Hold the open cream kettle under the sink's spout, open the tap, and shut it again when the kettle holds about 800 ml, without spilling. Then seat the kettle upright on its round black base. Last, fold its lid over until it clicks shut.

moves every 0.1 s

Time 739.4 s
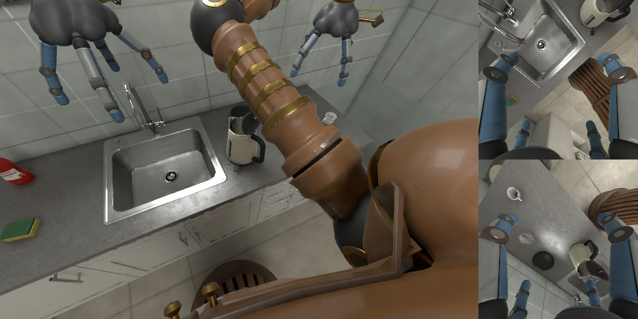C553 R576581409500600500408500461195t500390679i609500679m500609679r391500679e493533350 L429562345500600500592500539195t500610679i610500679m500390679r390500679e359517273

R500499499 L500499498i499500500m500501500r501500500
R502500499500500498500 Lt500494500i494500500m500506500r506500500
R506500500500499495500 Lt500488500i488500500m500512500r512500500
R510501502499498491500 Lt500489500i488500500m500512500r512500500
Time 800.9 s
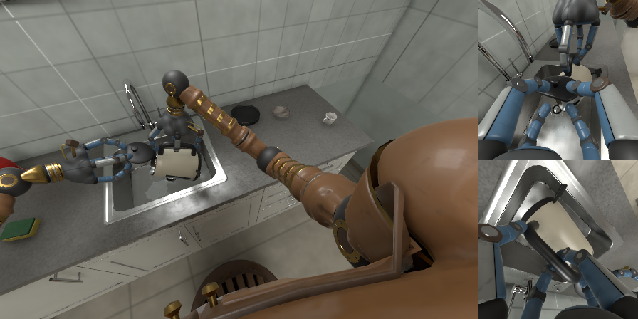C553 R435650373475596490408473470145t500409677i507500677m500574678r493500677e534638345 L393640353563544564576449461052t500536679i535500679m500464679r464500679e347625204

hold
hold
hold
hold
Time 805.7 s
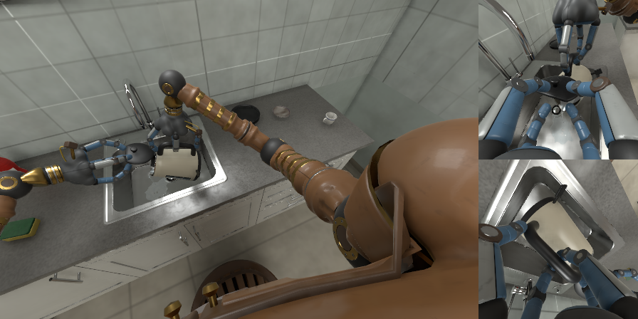C553 R434650372477597491408476470145t500409677i507500677m500574678r493500677e537632350 L392641353564542565575447461052t500536679i535500679m500464679r464500679e348627204

hold
hold
hold
hold
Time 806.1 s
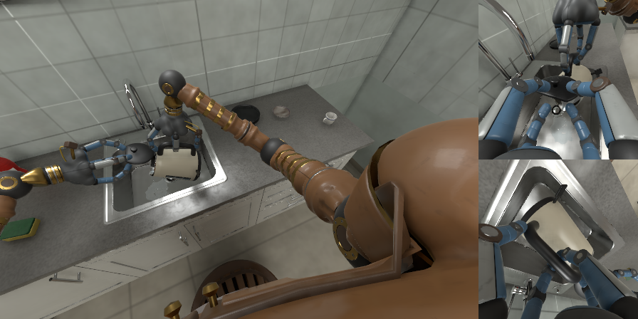C553 R434650372477597491408476470145t500410677i507500677m500574678r493500677e537632350 L392641353564542565575447461052t500536679i535500679m500464679r464500679e348627204

hold
hold
hold
hold
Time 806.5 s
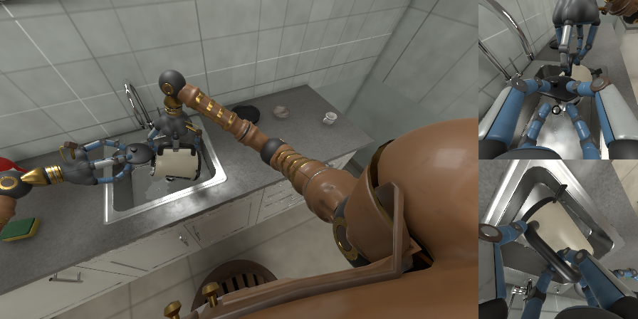C553 R434650372477597491408476470145t500409677i507500677m500574678r493500677e537632350 L392641353564542565575447461052t500536679i535500679m500464679r464500679e348627204

hold
hold
hold
hold
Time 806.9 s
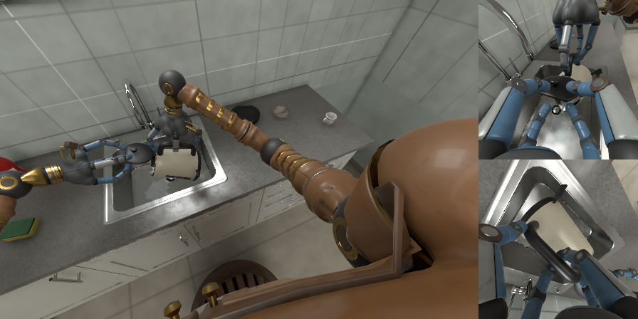C553 R434650372477597491408476470145t500410677i507500677m500574678r493500677e537632350 L392641353564542565575447461052t500536679i535500679m500464679r464500679e348627204

hold
R502494499500500500500e502493505 L501500498501500499500
Re503490507
R502493499500500499500e503489508 L501501499
